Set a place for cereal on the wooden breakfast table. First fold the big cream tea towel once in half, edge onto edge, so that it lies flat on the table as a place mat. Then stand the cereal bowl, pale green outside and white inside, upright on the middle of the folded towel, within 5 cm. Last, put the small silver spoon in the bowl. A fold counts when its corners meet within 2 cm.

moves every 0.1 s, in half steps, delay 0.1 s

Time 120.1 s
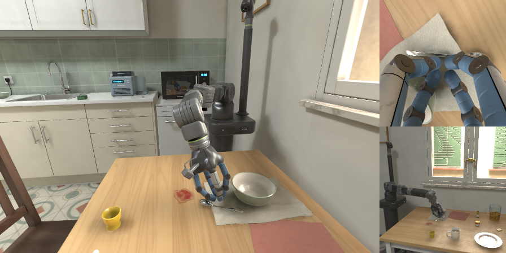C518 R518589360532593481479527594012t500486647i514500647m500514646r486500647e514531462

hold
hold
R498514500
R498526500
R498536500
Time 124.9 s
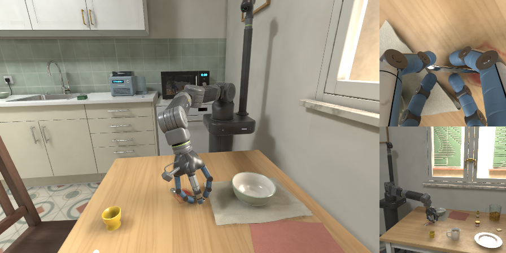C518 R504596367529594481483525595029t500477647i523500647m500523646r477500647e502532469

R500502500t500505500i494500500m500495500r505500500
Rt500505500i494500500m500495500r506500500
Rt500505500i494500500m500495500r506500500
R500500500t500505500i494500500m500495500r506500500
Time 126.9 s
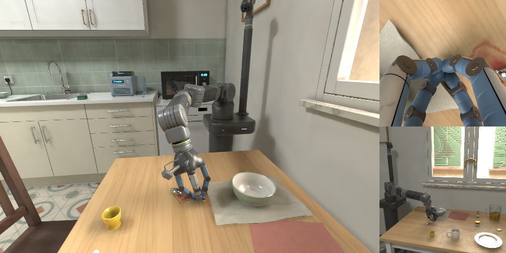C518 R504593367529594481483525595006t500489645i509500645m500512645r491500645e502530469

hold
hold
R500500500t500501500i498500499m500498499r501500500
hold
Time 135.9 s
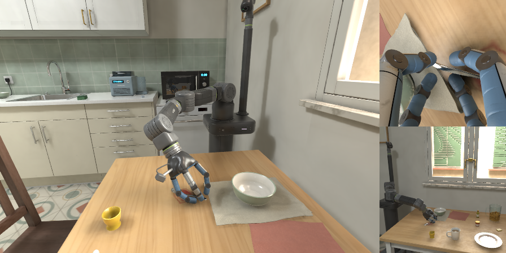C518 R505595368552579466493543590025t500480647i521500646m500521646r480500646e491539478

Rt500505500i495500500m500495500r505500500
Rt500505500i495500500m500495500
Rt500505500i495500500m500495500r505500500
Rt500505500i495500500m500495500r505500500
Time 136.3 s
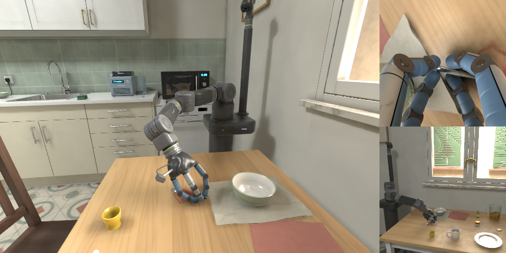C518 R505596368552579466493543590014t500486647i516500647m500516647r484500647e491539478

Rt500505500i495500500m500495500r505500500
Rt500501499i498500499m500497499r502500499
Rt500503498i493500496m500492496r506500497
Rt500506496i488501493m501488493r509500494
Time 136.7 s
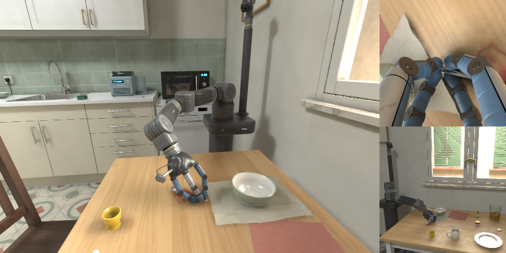C518 R505596368552579466493543590009t500489646i513499647m499513647r488500646e491539478

hold
Rr506500497
Rt500503499i494502497m502493497r503500499
R500502500t500502499i496502498m502495497r502500499
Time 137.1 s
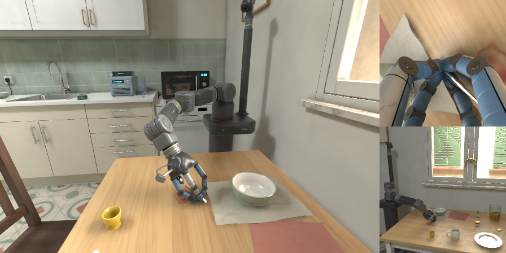C518 R505596368552579466493544590004t500491645i510499645m499511646r490500645e491539478

hold
hold
Rr502499499
hold
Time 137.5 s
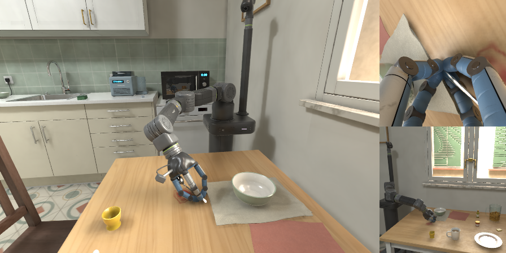C518 R505596368552579466493544590004t500491645i511500645m500511646r490500645e491540478

Rm501494497
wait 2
Rt500501499i497501498m501496498r501500499
R500498500t500501500i499500500m500499500r501500500
R500496500t500499500i501500500m500501500r499500500
R500494500t500498500i502500500m500502500r498500500
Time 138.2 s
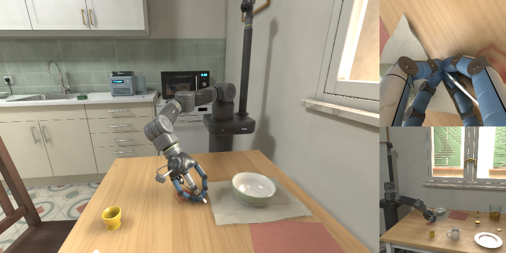C518 R505596368552579466493543590005t500491645i511500645m500512646r489500645e491540478

R500492500t500497500i502500500m500502500r497500500
R500488500502502502500t500497500i502500500m500502499r497500500
R500476500511516508500t500491500i508500500m500507499r491500501
R502464500522530516500t500488501i513500500m500512500r486500502
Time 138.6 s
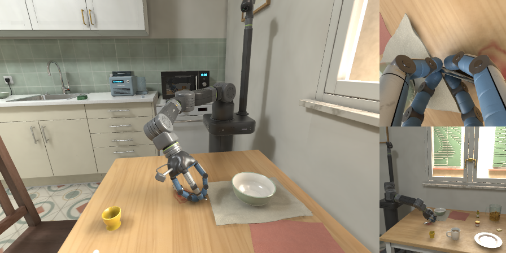C518 R505595368552579466493543590011t500488645i514500646m500515646r487500645e491539478

R502462502531544523500i511500500r489500501
R500470502536550526500i505500501m500505501r495500501
R495480503538554528500t500498501
R493488505538554528500
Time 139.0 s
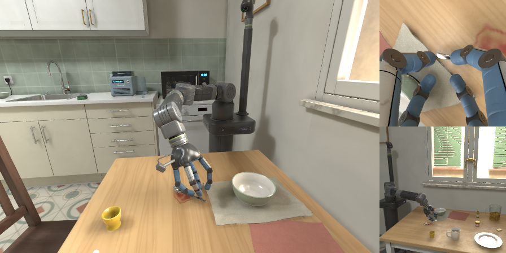C518 R504589368532590471512526596034t500476646i525500646m500526646r475500646e494526477

R493490505538554528500t500499500
R493492505538554528500
R493494503536552526500
R493496503533546523500
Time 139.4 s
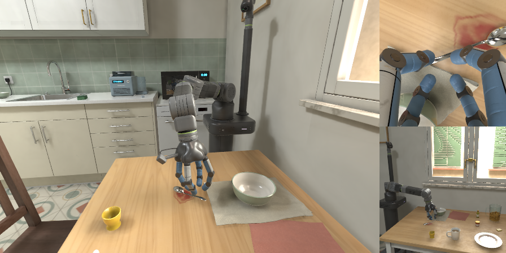C518 R502588370510599486540509591034t500475647i525500647m500525647r475500646e505521468

R496496501522532516500
hold
hold
hold
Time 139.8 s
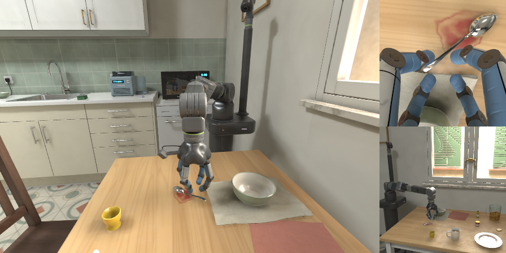C518 R501587370500600497555502583034t500475646i525500647m500525647r475500646e514523462

hold
Rt500497501i505500502m500503501r495500502
Rt500483505i525500505m500517505r482500505
Rt500465505i550500503m500539505r440500500
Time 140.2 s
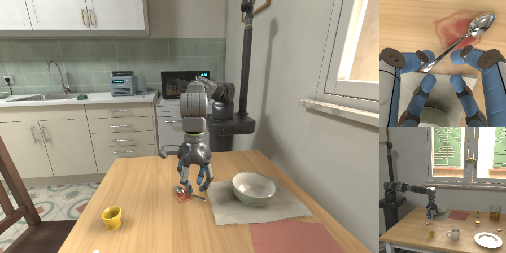C518 R501587370500600498555502583038t500473647i528500648m500527647r472500648e514523462

Rt500449500i569500490m500550500r422500485
Rt500457495i557501484m500544495r435500479
Ri534501485r465500481
Ri515500491r485500489
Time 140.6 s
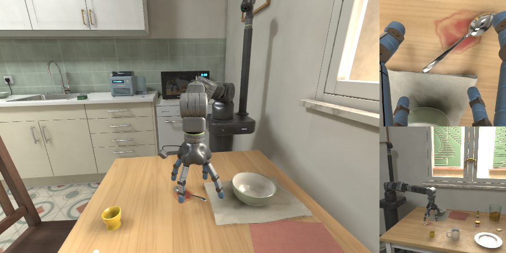C518 R501587370500600498555502583144t500419648i598500641m500579649r395500637e514523462

Rt500497499i512500491r495500496
Ri510500492
Rt500511500m500495500r498500498
R500502500t500513500m500489500
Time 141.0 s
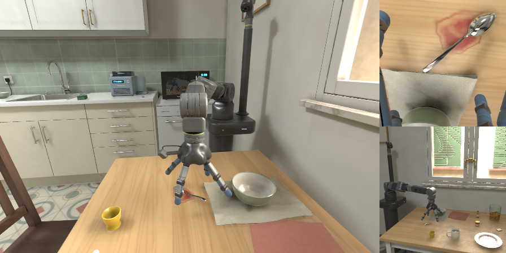C518 R501587370500600498555502583150t500414647i613500631m500586647r387500630e514523462

R500504500500502502500t500511500m500489500r499500499
Rt500507499m500490499
R500504500t500506500m500490499
R500504500500502500500t500505500m500489500
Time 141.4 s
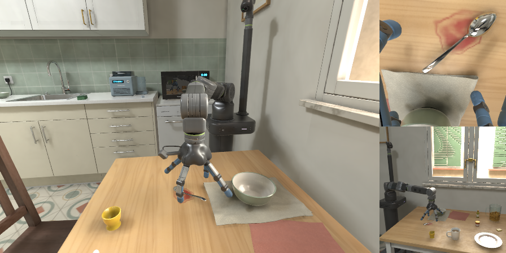C518 R501588370499600497556503583126t500429647i614500629m500571647r386500629e514523463

R502504500t500506500m500488500
R502504500502502500500t500506500m500488500
R502504498502502500500t500507500m500488500
R500506498t500507500m500488500
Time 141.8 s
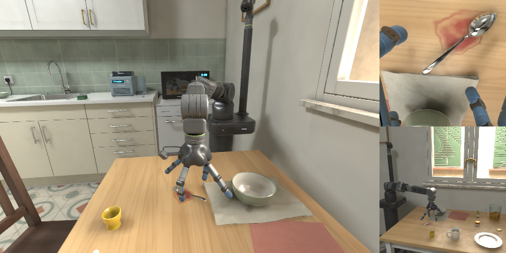C518 R501589370499600498557502582104t500437647i614500629m500557647r386500629e515524462

R500504498500504500500t500508500m500488500
R502504500t500508500m500488500
R502504500t500508500m500488500
R500504500500502500500t500509500m500488500
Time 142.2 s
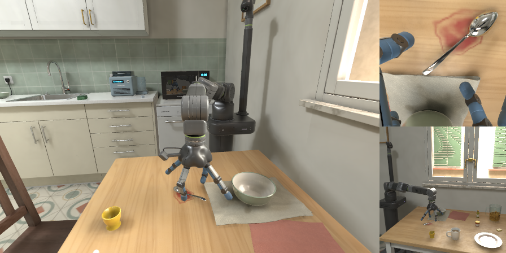C518 R502589370499600498558502581084t500445647i614500629m500545647r386500629e515524462

Rt500512500m500488500
R500504498500502500500t500512500m500488500
R500504498500502500500t500512500m500487500
R502506500t500512500m500494500
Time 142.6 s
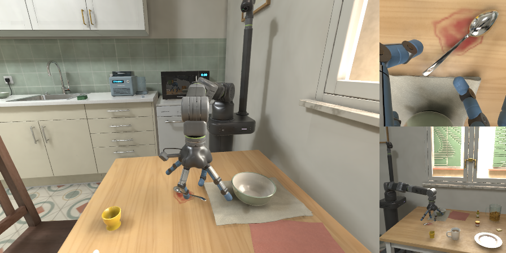C518 R502590370499600498559502581052t500460647i614500629m500529647r386500629e515525462

R500504500500502500500t500512500m500494500
R500504500500502500500t500512500
R500504500500504500500t500503499i499500500m500492498
R502504500t500510495i497500503m500482491r504500503
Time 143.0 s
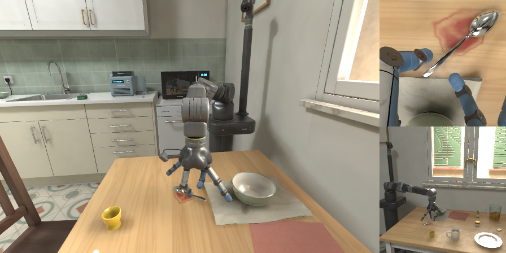C518 R502591370499600498560502580033t500474647i614500629m500522647r386500629e515525462

R500504500t500502500i501500499m500499500r500500499
Rt500507498i499500501m500495497r502500501
Rt500510496i496500503m500490494r504500503
Rt500497501i502500498m500506502r498500499
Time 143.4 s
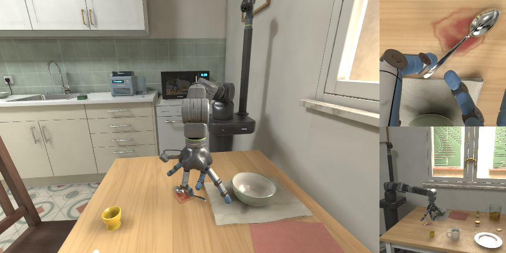C518 R502591370499600498561502579018t500480645i613500631m500514644r388500630e515525462

Rt500495503i504500496m500511505
Rt500494504i504500496
Ri504500496r499500499
hold
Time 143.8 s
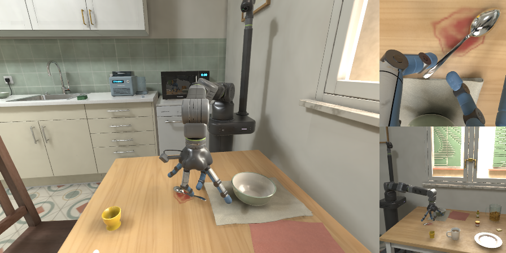C518 R502591370499600498561502579025t500479646i609500634m500520646r386500629e515525462

R500502500i504500497
R500516498
R500530498
R500536498500502498500i504500496
R498528500
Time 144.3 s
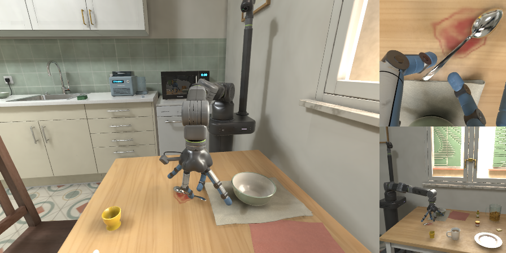C518 R502594370499600498561502579026t500479647i611500632m500521646r386500629e516527461

Ri504500497
R500508500i503500498
Ri503500497
hold
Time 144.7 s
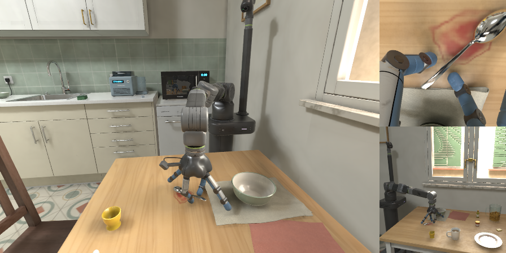C518 R502597370500600498561501579026t500479647i614500630m500521646r386500629e516529461

Ri502500498
hold
Rt500505500i503500498m500495500
hold
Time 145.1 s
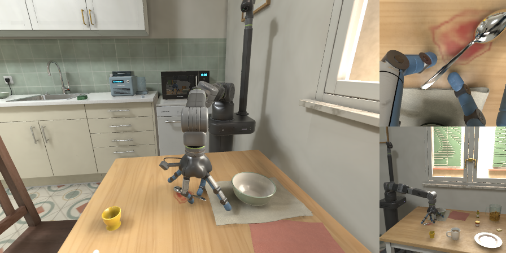C518 R502597370500600498561501579024t500480647i613500631m500520646r386500629e516529461

Rt500505500m500495500
Rt500505500m500495500
Rt500505500m500495500
Rt500505500m500495500
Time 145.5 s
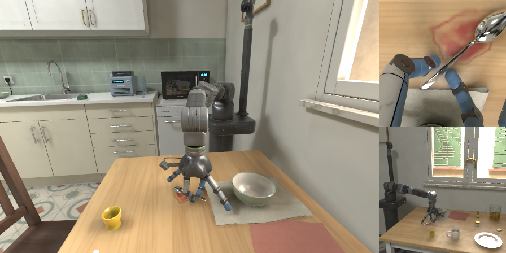C518 R502597370500600498561501579011t500487647i614500629m500514647r386500629e516529461

Rt500505500m500495500
Rt500505500m500495500
Rt500501499m500499499
Rt500504497i498500501m500494496r501500501
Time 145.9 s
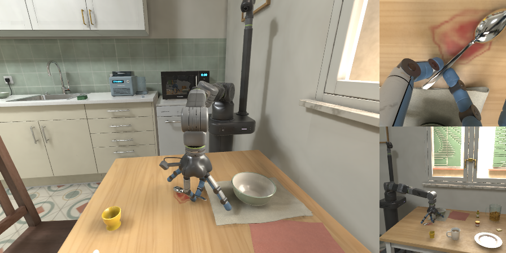C518 R502597370500600498561501579005t500490648i614500629m500511647r386500629e516528461

Rt500507495i494500505m500489493r506500505
Ri494500505m500489494
Ri494500505r506500505
Ri494500505r506500505
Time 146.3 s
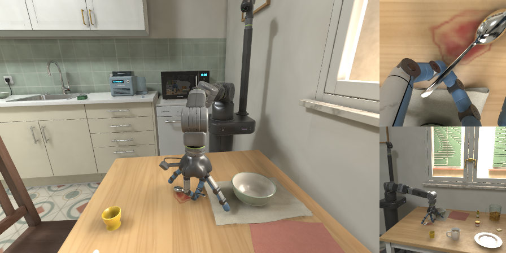C518 R502597370500600498561501579000t500494644i608500634m500505643r391500634e516529461

Rt500501502i506500495m500501503r494500495
hold
Rt500502501m500499502
Rt500502499m500498499
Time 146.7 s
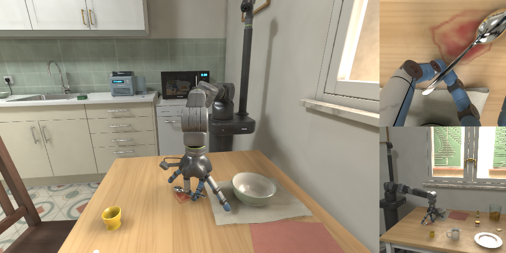C518 R502597370500600498561502579000t500494647i612500631m500507647r387500631e516529461

R500500500t500504498i501500500m500495497r501500500
Rt500500499m500499498r501500501
Rt500492500m500507500r499500500
Rt500488500i500500499m500512501
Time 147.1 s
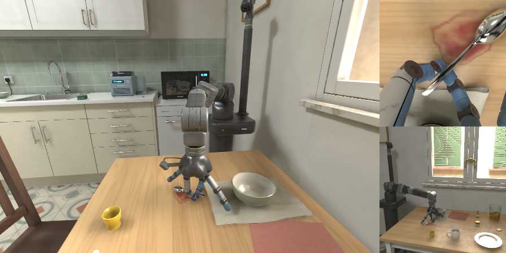C518 R502597370500600498561501579000t500492646i613500631m500508646r386500629e516529461

Rt500489500m500511501
Ri503500497
Ri502500498
Rr498500498
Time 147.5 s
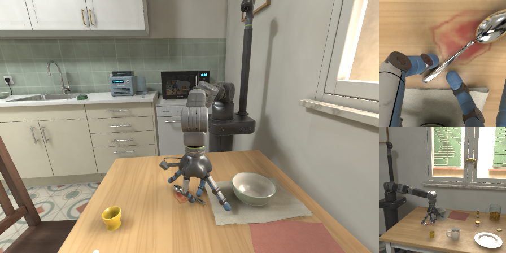C518 R502597370500600498561501579020t500481646i611500632m500518647r387500631e516529461

hold
hold
R498478502i502500498
R493458505502498500500
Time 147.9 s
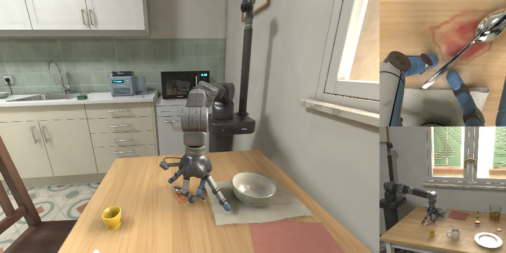C518 R502597370500600498561501579021t500481646i610500633m500518647r387500631e516529461

R480450513
R471462520504498501500i506500495
R473476518i506500495
Ri506500495
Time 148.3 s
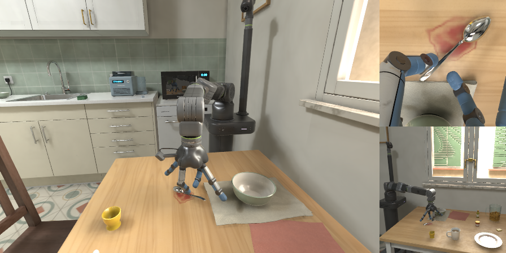C518 R498590372499600500561501580022t500481646i612500631m500519647r387500631e513524462

Ri502500498
R500500502i501500499
Ri501500499
hold
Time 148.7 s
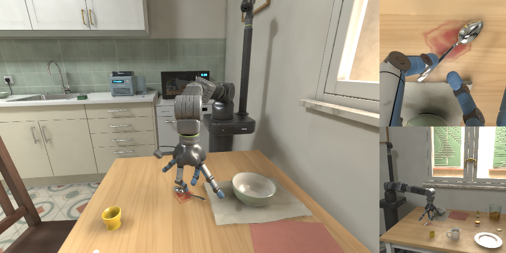C518 R497589373499600500561500580022t500481646i613500631m500519647r387500631e513524463

hold
Rt500497501m500504501
Rt500481506m500520505
Rt500461506m500543506
Rt500449501m500557500
Rt500455495m500548494
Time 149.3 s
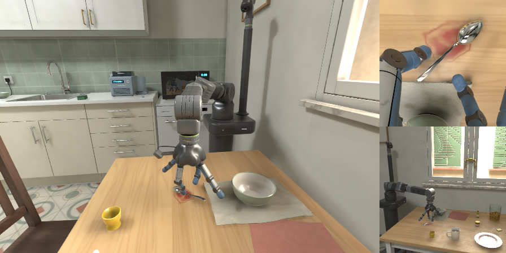C518 R497589373499600500561500580079t500452653i613500631m500547653r387500631e513524463

Rt500471494
Rt500485496i502500498
hold
Rm500502500
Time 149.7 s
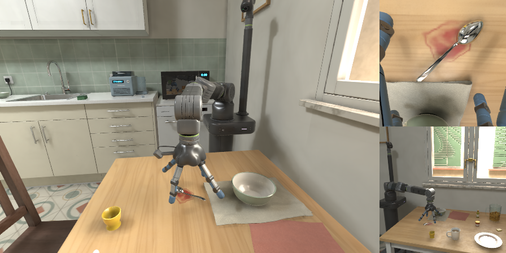C518 R497589373499600500561500580150t500414647i613500631m500585647r387500631e513524463

hold
Rt500507500i502500498m500493500r498500498
R498502502t500513500m500488500
R495504503500500498500m500489500
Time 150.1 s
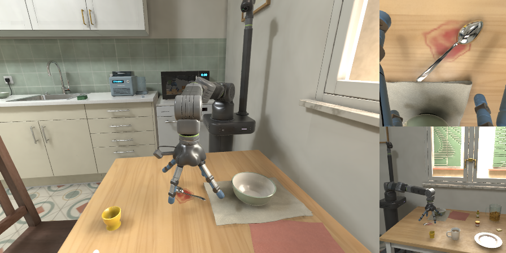C518 R497589373499600500561500580143t500420647i612500631m500579647r387500631e513524463

R493504505t500509499m500489499
Rt500507500m500489500
R495504503t500506500m500489500
R495504503t500506500m500488500
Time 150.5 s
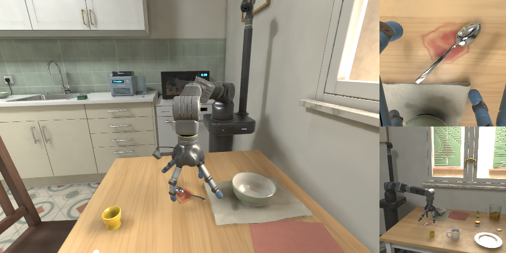C518 R496590373500600500561500580118t500431647i612500631m500565647r388500631e512524463

R493504505t500507500m500488500
R493504505t500507500m500488500
R493504505t500508500m500488500
R495504503t500508500m500488498
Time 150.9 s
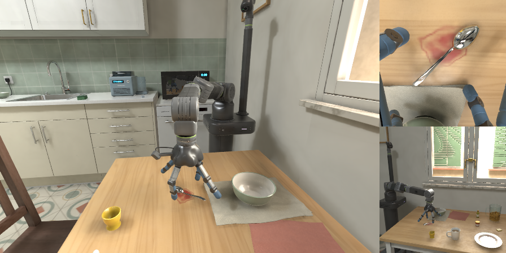C518 R495591374500600500561500580098t500438647i612500631m500553647r388500631e511524464

R495504503t500508500m500488494
R496506501t500508500m500488491
R496506501t500509500m500488488
R498508502t500512496m500489491
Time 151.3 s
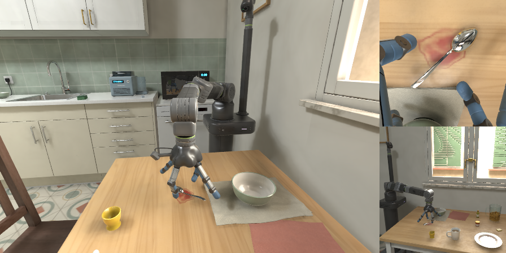C518 R495591375500600500561500580072t500449647i612500631m500537639r388500631e510524465

R498508502t500512492m500490495
R500508502t500511490m500490499
R500508500t500512490m500488500
R500508500t500511493m500495500
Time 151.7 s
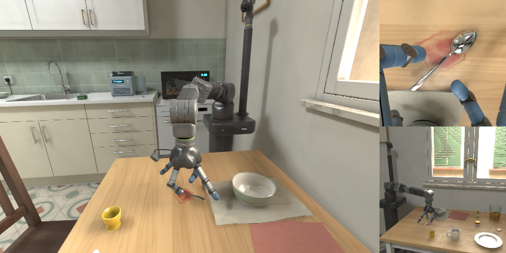C518 R494593375500600500561500580040t500466636i612500631m500522633r388500631e509524465

R500508500t500508497m500495500
R500508500t500505499
R500508500t500504500
R500506500t500504500
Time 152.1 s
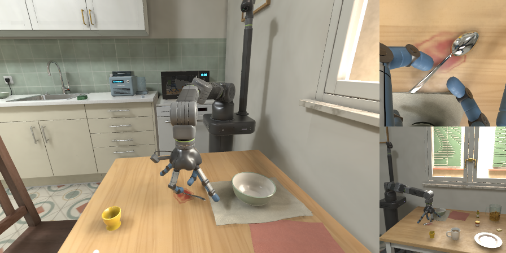C518 R494594375500600500561500580028t500474633i612500631m500518633r388500631e509525465

R500504500t500506500
Rt500506500
Rt500503500r498500498
Rt500501498i502500498m500496497r499500499
